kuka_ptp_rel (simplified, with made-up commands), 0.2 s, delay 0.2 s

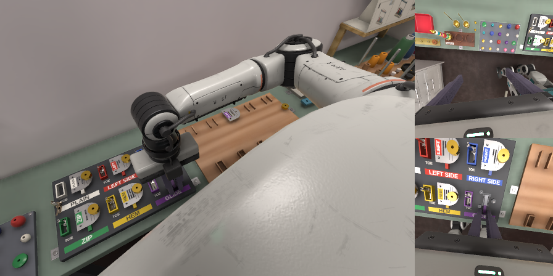R joints 68 41 -85 122 -108 90 93, 346 -135 20, -1 1 -100, -22 -98 -1, 14. L joints -1 120 14 105 122 -94 20, 357 421 304, 0 0 -100, 0 -100 0, 128. Torso joints 358. Base. Head -42 52. Camera 126 -50 510, 46 -41 -79, -67 -74 0

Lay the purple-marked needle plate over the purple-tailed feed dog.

R: PTP_REL {A1 1.87, A2 0.48, A3 1.70, A4 1.01, A5 2.84, A6 1.78, A7 -0.33}
